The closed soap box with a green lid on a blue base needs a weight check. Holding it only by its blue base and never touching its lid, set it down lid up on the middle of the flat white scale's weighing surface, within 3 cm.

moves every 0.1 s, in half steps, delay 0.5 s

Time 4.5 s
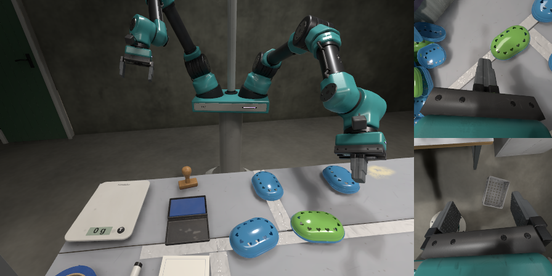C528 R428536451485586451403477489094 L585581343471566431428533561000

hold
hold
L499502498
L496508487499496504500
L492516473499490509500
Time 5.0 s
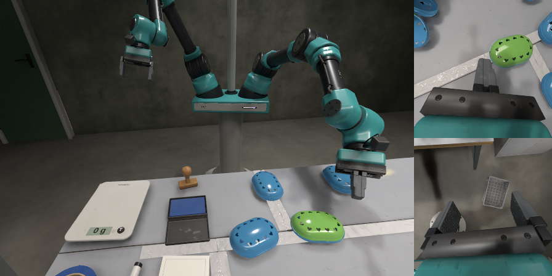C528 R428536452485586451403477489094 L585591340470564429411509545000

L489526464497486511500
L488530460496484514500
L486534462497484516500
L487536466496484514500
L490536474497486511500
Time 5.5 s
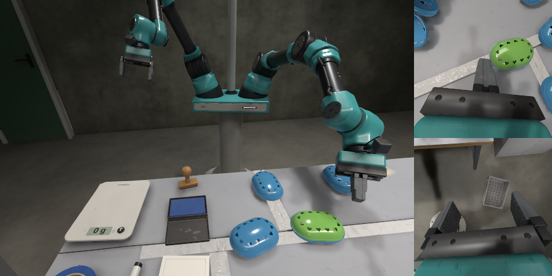C528 R428536452485586451403477489094 L585593337471563428409506542000

L492532481497488509500
L494526487497494505500
L494522494
L492510500
L488504508
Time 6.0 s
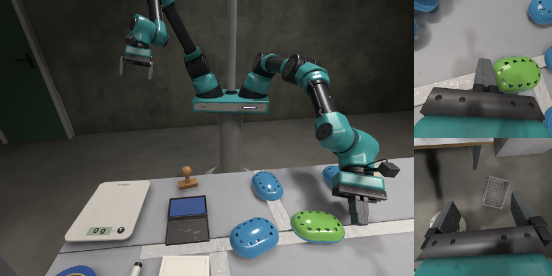C528 R428536451485586451403477489094 L581602328474557422404495528000

L487500512
L495500516
L496500520
L496500520
L495500518
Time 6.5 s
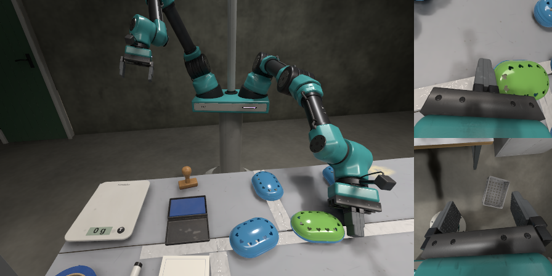C528 R428536452485586451403477489094 L579607327475556421404493526000

L498500520501500502500
L496500520
L497498516503500501500
L497500509
hold
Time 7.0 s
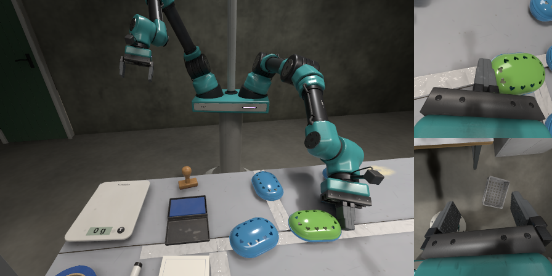C528 R428536452485586451403477489094 L577606332475556421404493526000

hold
hold
L506492500
L513480500
L513466500
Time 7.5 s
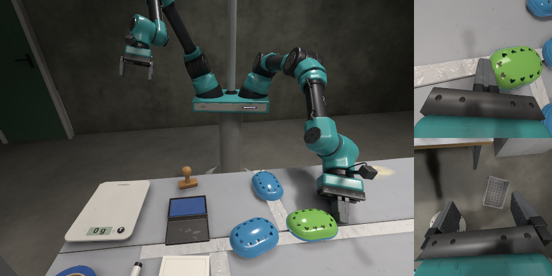C528 R428536452485586451403477489094 L576606335474556422404492526000

L507460502
L503454501
L500460500501500502540
L497468499500500506540
L494478500502498512540
L489480497503496518540
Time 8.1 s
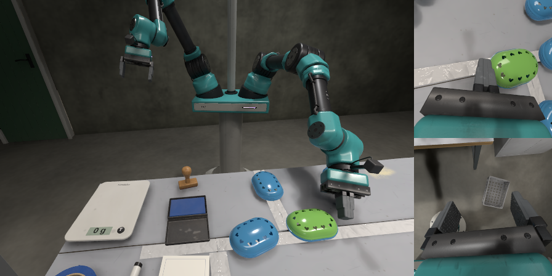C528 R428536452485586451403477489094 L579600335474556422404492526000

L484482497504494520540
L480486496504494520540
L475486493505494522540
L475494493505494522540
L475498495505494522540
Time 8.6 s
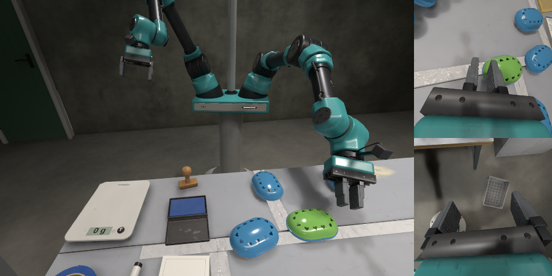C528 R428536452485586451403477489094 L577591335471555422404483524027

L478502496504494520500
L480504496505496517500
L487506498504498513500
L493506498500498508500
L497504499501498504500
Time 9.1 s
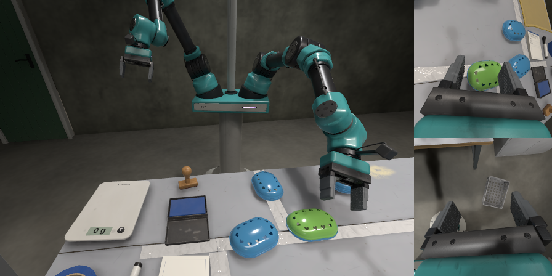C528 R428536452485586451403477489094 L571589334464552422409463517072

hold
hold
hold
L495508491
L493516483
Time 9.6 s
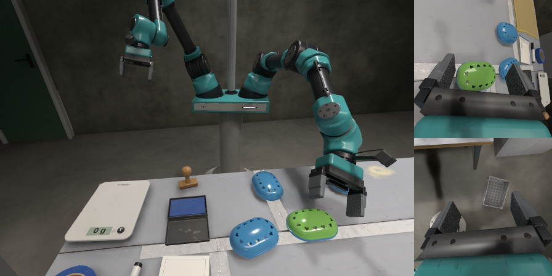C528 R428536451485586451403477489094 L568590333461550423413453513094

L490526482
L492528481
L493530485
L495526489
L496524495
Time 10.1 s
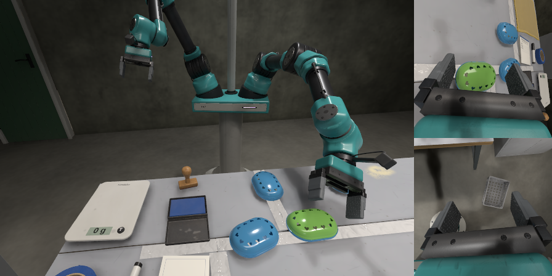C528 R428536451485586451403477489094 L567592332461551423413453513094

L497520499
L495508504
L490502507
L491498513
L497500518
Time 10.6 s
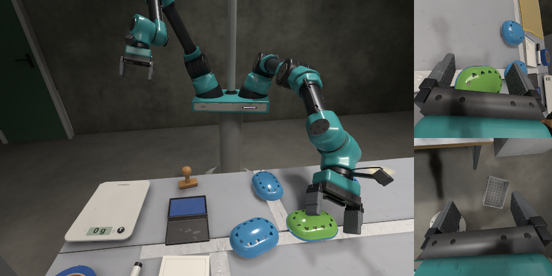C528 R428536451485586451403477489094 L565599328461551423413453513094

L498500521
L497500524503502501500
L495500525
L494500523502502499500
L494500521502504499500
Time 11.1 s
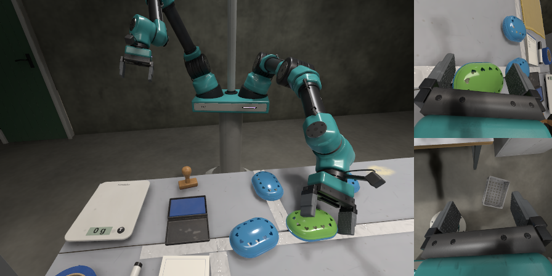C528 R428536452485586451403477489094 L563600331461550423413453513094

L493500517
L495502510
hold
hold
hold
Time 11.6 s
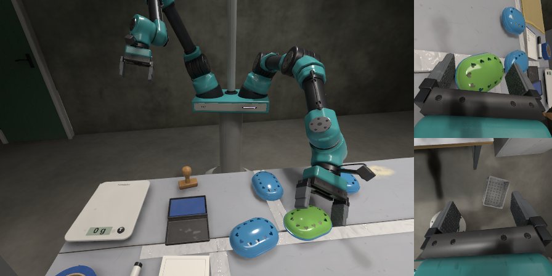C528 R428536452485586451403477489094 L562600337460551424413453514094

L503500489502502499500
L505500475500504500500
L498500473500506500500
L493500479500510500500
L490500486497512499500
L493502492497510499500
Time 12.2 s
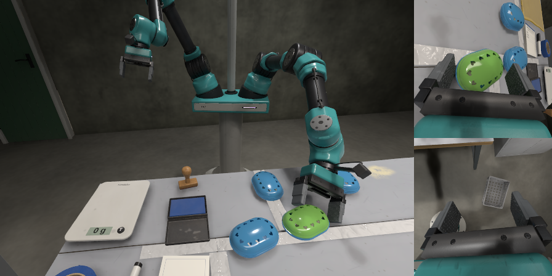C528 R428536452485586451403477489094 L562600338459552425413453515094

L494500500
L496500508
L496500514
L495500518502500499500
L496498522
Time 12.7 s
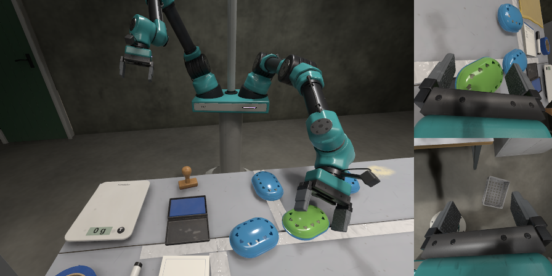C528 R428536452485586451403477489094 L561601333453552428414453522094

L494500523502500499500
L494500523
L493500523504502501500
L493500523
L491500524502500499500
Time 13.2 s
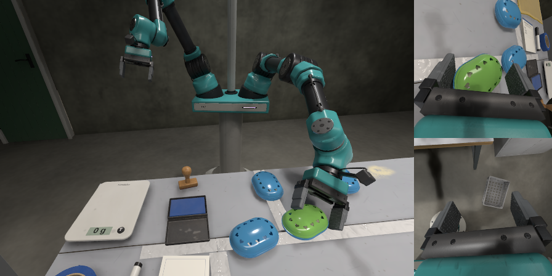C528 R428536452485586451403477489094 L559601335453552429414454523094

L492500521502500499500
L493498517
L500486508501504496500
L507474502501508491500
L509476501502512485500
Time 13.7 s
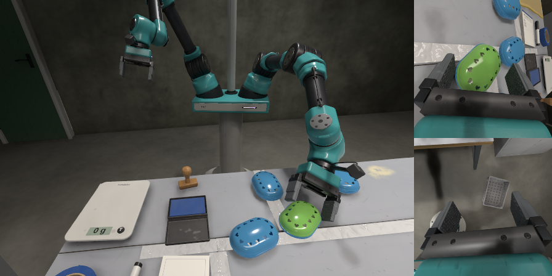C528 R428536452485586451403477489094 L557601342452554430415453523094

L506480500501518477500
L503480501500522473500
L499480503500522473500
L499482503501520475500
L497484503501520475500
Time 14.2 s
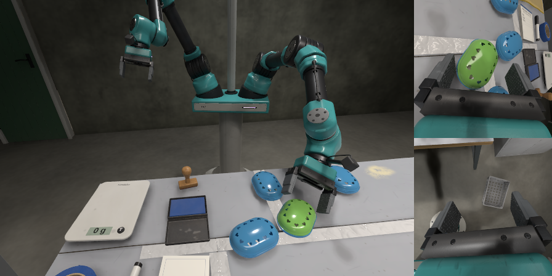C528 R428536452485586451403477489094 L557597345452557433413457526094

L493484504500522473500
L489488504500522473500
L488500502500522473500
L489510499501520475500
L493508498502510485500
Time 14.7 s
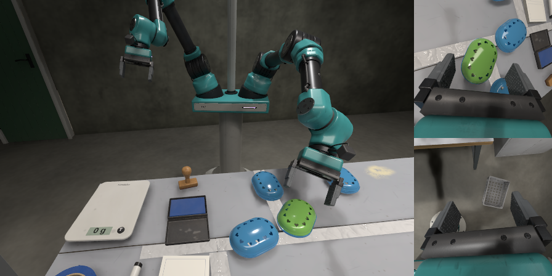C528 R428536452485586451403477489094 L558592346455568442412479543094

L497504499501502496500
L500500500
hold
L500500500
L498512494498504501500
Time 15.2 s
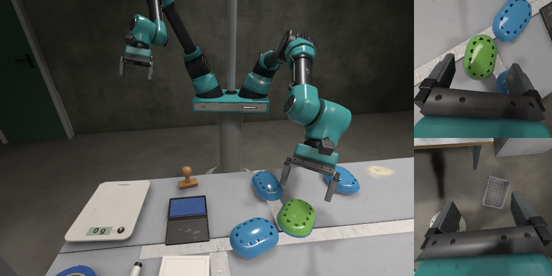C528 R428536452485586451403477489094 L555591346463579451420500560094

L497526490498506501500
L497538490499506503500
L495542489
L493544490
L491540492
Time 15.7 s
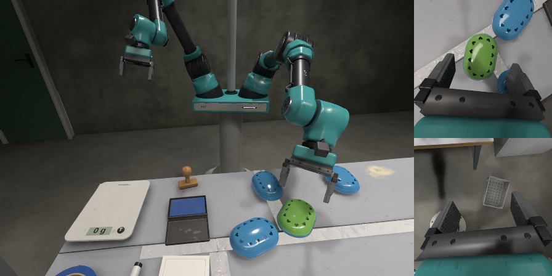C528 R428536452485586451403477489094 L555591346463579451420500560094

L496534495
L497528497
L499520496
L499514498
L500508500
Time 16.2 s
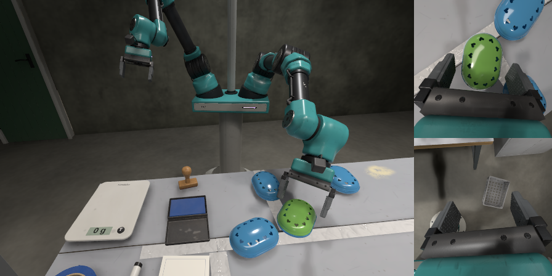C528 R428536452485586451403477489094 L553602343461578451422500563094

hold
hold
L500498500500502500497
hold
L500500500500500500497
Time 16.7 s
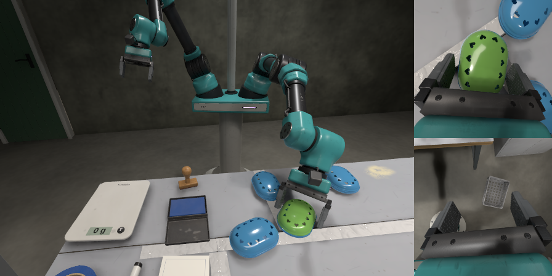C528 R428536452485586451403477489094 L553608343461578451422500563094

L500502500500500500497
L500500500500500500497
L500500500500500500497
L500500500500500500497
L500500500500500500497
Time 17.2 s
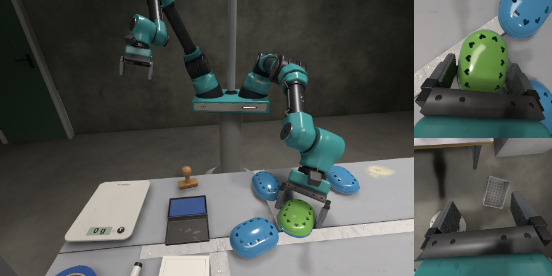C528 R428536452485586451403477489094 L553608343460578451423500563089

hold
L500500500500500500497
L500500500500500500497
L500500500500500500497
L500500500500500500497
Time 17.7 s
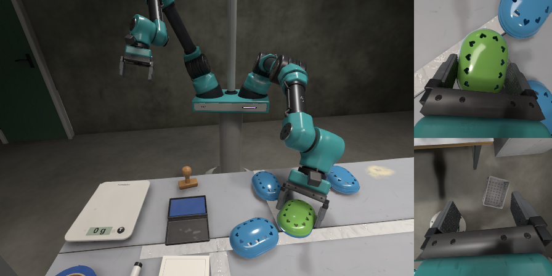C528 R428536452485586451403477489094 L553608343460578451423500563084

L500500500500500500497
hold
L500498500
L500480500
L498456501
L492430507500502500500
L480416517500506500500
L458418534500508500500
L440432550500508500500
L427452560500508500500
L421472564500508500500
L414490568500508500500
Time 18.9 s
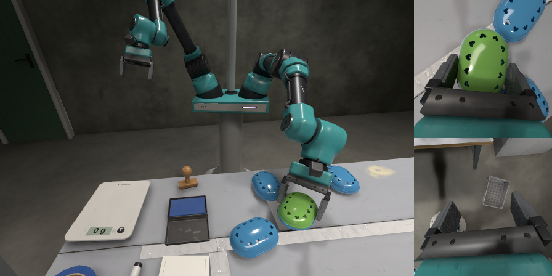C528 R428536452485586451403477489094 L551597344460578452423500564084

L417502570500508500500
L417516570502510499500
L423530564502510499500
L441546547500508500500
L460558533501506502500
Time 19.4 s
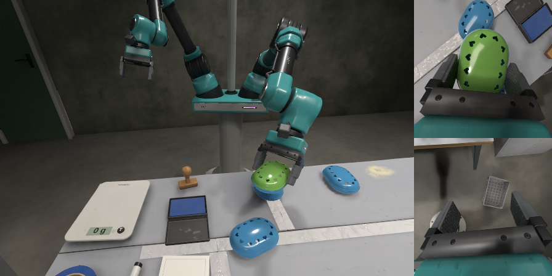C528 R428536452485586451403477489094 L533583359456578455428500570084

L480556517501504502500
L492544507
L499524503
L500508500
hold
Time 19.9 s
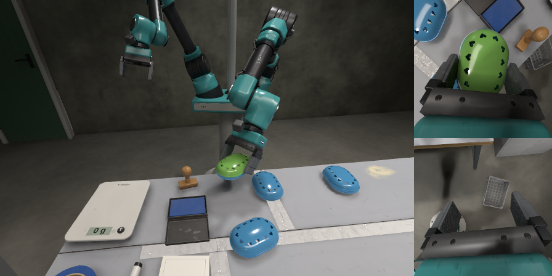C528 R428536451485586451403477489094 L514592375453578459434500575084

hold
L500512500
L500526500
L500532500
L500528500
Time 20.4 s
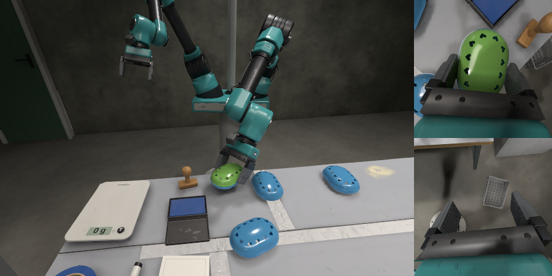C528 R428536452485586451403477489094 L512600377452578459435500576084

L500524500
L502516499
L500510500
L500506500
hold
